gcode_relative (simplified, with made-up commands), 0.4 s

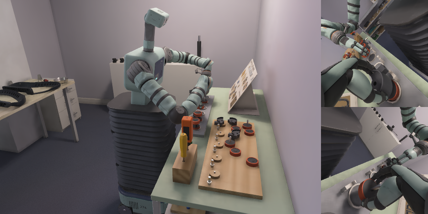R 360 12 79, 0 0 -100, -25 97 0, 43, tips 12 10 104, 20 66 105, 5 66 105. L 355 201 93, 0 -1 -100, -1 100 -1, 51, tips 12 -8 105, 20 -71 105, 5 -72 105. Base. Camera 542 -1339 661, -29 87 -40, 96 29 -5

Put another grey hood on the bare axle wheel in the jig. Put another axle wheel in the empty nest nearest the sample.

T1 G91 G1 X0.0 Y0.6 Z-2.8 A0.0 B0.0 C0.0 S28.6
T2 G91 G1 X0.5 Y-0.5 Z-0.2 A0.0 B0.0 C0.0 S35.7
T2 M100 (thumb) 1.4 -0.9 0.0
